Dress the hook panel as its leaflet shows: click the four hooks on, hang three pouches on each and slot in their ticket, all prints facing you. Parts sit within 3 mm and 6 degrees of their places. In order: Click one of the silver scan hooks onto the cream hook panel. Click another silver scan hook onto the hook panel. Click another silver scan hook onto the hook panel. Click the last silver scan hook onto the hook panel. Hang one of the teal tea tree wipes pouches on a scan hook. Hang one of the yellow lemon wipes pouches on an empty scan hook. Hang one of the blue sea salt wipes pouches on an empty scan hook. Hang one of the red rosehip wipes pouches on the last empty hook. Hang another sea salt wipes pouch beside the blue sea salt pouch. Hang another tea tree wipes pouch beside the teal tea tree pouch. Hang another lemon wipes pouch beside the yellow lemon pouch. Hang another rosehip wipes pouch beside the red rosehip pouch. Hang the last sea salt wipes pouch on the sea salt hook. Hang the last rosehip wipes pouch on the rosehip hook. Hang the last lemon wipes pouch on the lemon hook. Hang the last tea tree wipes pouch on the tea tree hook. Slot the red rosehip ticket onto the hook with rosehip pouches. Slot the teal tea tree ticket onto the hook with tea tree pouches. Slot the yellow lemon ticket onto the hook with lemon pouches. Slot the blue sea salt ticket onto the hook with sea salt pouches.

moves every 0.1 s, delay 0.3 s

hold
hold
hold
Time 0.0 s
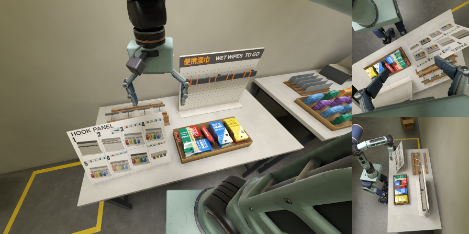C549 R486570328501600501400501499138e536499255

Re505500504
hold
Re505500503
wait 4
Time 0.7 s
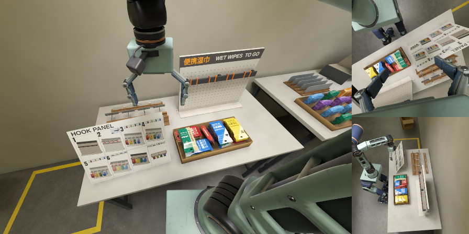C549 R486570328501600501400501499138e538499256

B501497502
B503492507
B506485513
B509479518
B511474522
B512471526
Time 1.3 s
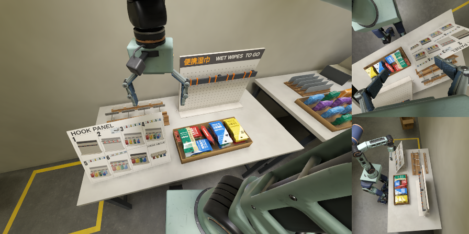C549 R486570328501600501400501499138e538499256

B513468528
B514466529
B514467528
B513469527
B511472525
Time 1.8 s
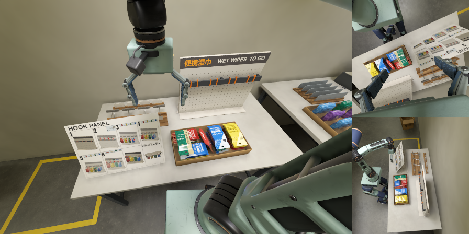C549 R486570328501600501400501499138e538499256

B510476522
B508481517
B505486512
B502493506
hold
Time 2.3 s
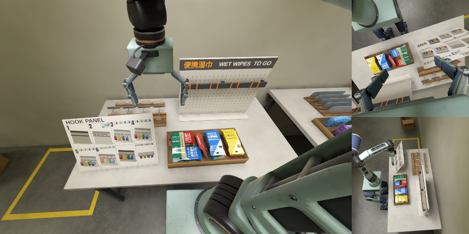C549 R486570328500600501400500499138e537500256

hold
hold
hold
hold
hold
